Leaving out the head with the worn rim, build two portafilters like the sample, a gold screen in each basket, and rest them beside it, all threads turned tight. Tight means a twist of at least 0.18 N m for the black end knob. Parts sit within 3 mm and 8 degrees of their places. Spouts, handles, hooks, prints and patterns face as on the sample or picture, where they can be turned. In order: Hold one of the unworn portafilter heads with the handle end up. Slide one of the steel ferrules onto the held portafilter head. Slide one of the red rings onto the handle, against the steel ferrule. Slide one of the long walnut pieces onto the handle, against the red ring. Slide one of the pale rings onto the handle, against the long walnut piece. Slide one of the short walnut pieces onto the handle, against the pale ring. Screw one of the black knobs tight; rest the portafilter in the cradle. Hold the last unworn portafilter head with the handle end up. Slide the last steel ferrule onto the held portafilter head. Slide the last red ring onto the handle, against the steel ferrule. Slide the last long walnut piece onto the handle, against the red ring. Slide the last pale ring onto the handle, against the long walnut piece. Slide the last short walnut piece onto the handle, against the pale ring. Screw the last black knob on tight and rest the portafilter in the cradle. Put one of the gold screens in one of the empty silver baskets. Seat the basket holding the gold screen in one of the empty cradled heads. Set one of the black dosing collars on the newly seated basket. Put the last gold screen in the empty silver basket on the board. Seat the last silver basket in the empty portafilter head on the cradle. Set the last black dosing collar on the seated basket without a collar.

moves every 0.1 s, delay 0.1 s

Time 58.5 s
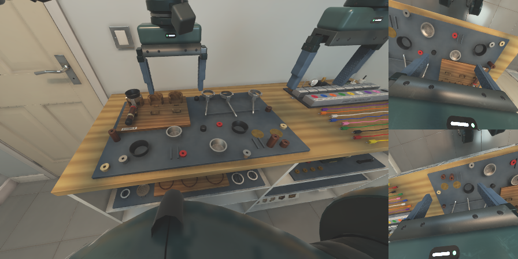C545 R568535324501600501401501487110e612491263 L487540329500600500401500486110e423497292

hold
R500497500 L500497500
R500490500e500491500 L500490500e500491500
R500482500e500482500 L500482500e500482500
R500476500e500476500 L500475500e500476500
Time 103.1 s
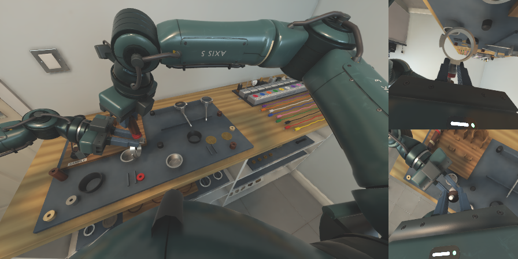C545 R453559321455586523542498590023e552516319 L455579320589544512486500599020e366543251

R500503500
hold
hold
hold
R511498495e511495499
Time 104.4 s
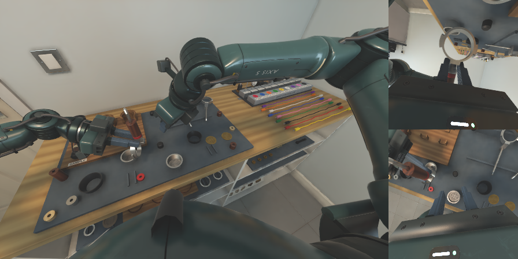C545 R481568327461586532562499579039e577520317 L455579320589544512486500599020e366543251

R543520530500517500500
R543520530499517500500
R543521530499517500500
R543521529500517499500
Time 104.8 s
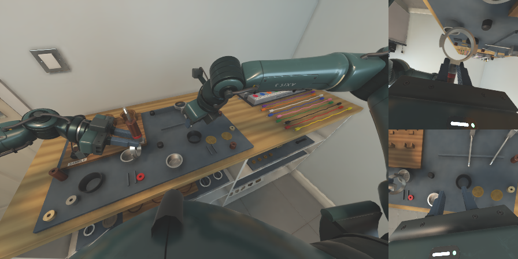C545 R500576340470587539579500561039e591525312 L455578320589544512486500599020e366543251

R544521529500517499500
R543520529500517500500e521508487
R543521529499517500500
R543520529499517500500
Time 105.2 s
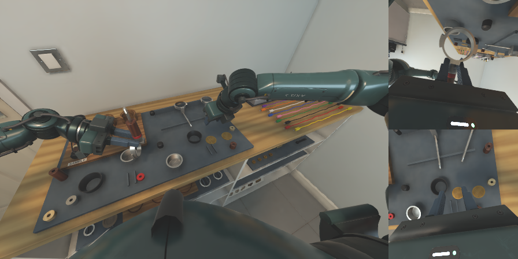C545 R518585352481587545592500540039e601530306 L455579320589544512486500599020e366543251

R543521528499517500500
R541519527500515500500
R536518524500514500500
R528513519500511500500
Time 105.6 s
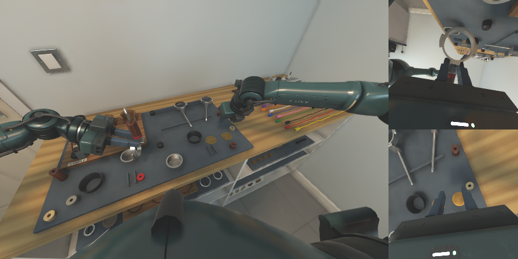C545 R536594363491588547598500517039e606535302 L455579320589544512486500599020e366543251

R519509512500508500500
R510504506
hold
hold
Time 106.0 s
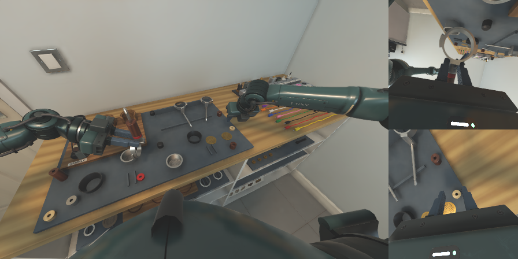C545 R545599369497588548600500505039e608537301 L455579320589544512486500599020e366543251

hold
hold
hold
R499499500
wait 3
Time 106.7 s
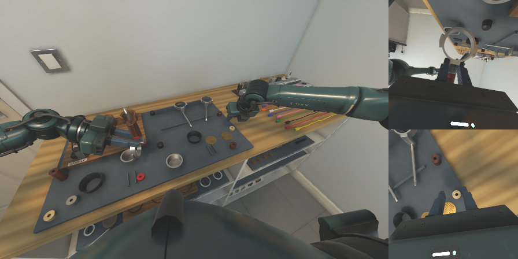C545 R545598369497588548600500506039e608537301 L455579320589544512486500599020e366543251

R502510499e500500500
R503521499500501499500
R503526499
R501524499
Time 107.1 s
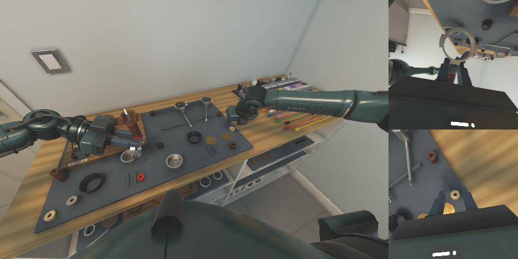C545 R546604369498588548600499505039e607538302 L455579320589544512486500599020e366543251

R500519499
R500513500
R500506500
hold
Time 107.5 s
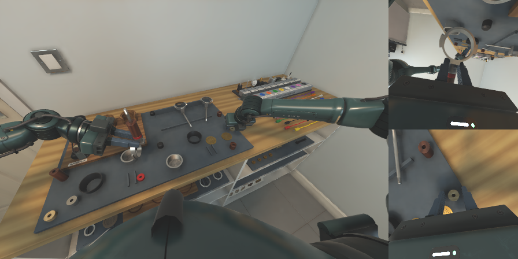C545 R546611369498588548600499505039e606542302 L455579320589544512486500599020e366543251

hold
R500500500500500500461
hold
hold
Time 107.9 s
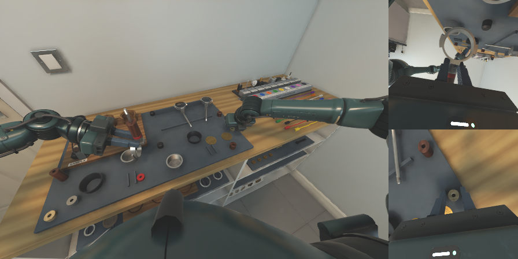C545 R546612369498588548600499505030e606542302 L455579320589544512486500599020e366543251

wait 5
R501501500
hold
hold
R500489499
R496476497500499500500
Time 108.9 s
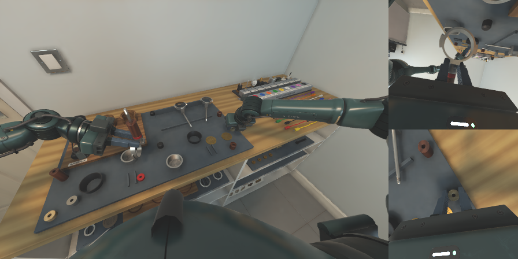C545 R546612369498588548600500505025e607542302 L455579320589544512486500599020e366543251

R485465492500494500500
R474463485500490500500e497482502
R466464480501487500500
R462468477501486500500
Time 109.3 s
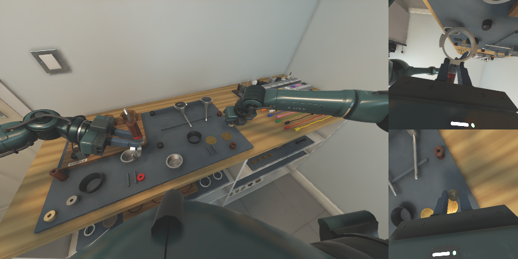C545 R540599365495588548599500512025e607537302 L455579320589544512486500599020e366543251

R461469476500485500500
R460470476500485500500
R460470476500485500500
R460470476500485500500e484483510
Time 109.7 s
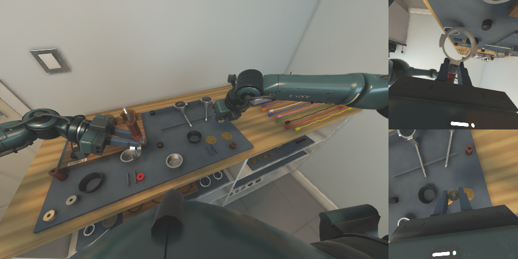C545 R524585356485587546595499532025e603531305 L455578320589544512486500599020e366543251

R461470476500485500500e481482510
R461470476501485501500e480482509
R461470475501485501500
R461470475500485500500
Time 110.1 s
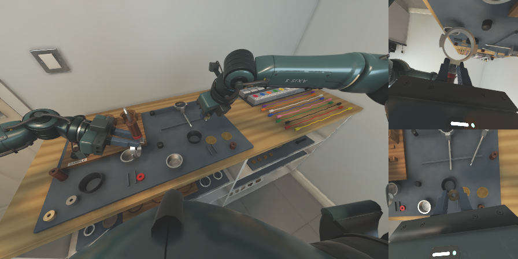C545 R507573346475587543585499552025e595524309 L455579320589544512486500599020e366543251

R461470476500485500500
R460469476500485500500
R461470475500486500500
R461470475501485500500
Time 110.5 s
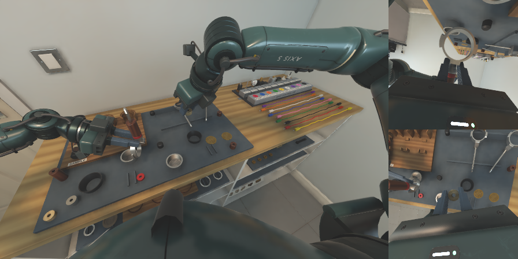C545 R490560336466587536572499569025e584517313 L455579320589544512486500599020e366543251

R460471475501485501500
R460472475500485501500e467483502
R461477476500486500500
R463482479500488500500
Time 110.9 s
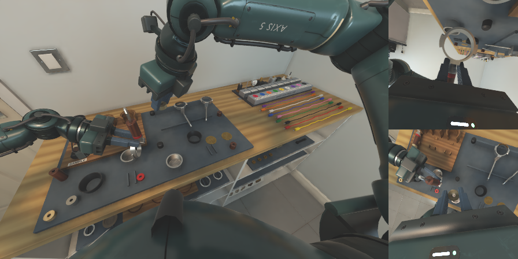C545 R476549327460586530558498581025e570510315 L455579320589544512486500599020e366543251

R471489484500490501500
R480493489500493501500
R490497494
hold
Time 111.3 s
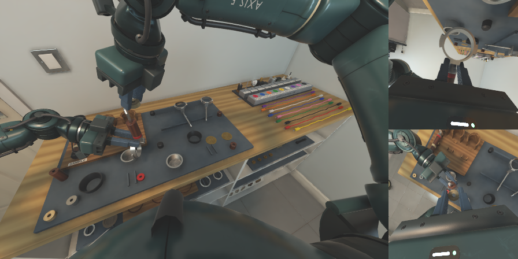C545 R462542319455586523544498590025e559507316 L455579320589544512486500599020e366543251

hold
hold
R492500504501500500500
R484501507
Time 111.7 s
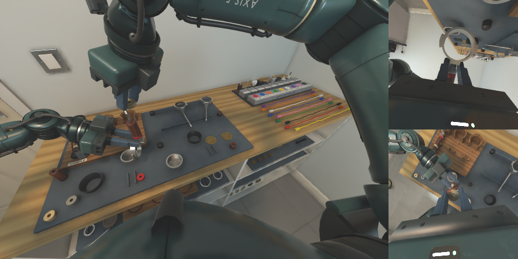C545 R460542318455586523543499591025e558507315 L455579320589544512486500599020e366543251

R484504506
R489506504
R495508502
R499509501
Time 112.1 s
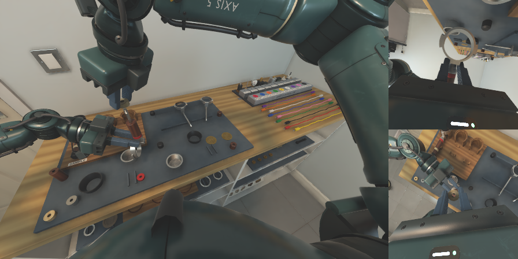C545 R455543320455586523542498590025e553507316 L455579320589544512486500599020e366543251

R500510501
R500509501
R500506500
hold
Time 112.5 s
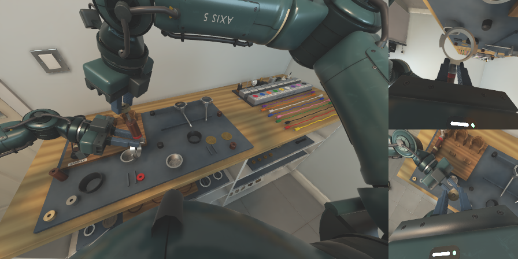C545 R454547321455586523542498591025e552509317 L455579320589544512486500599020e366543251

hold
hold
R500510500
R500519501
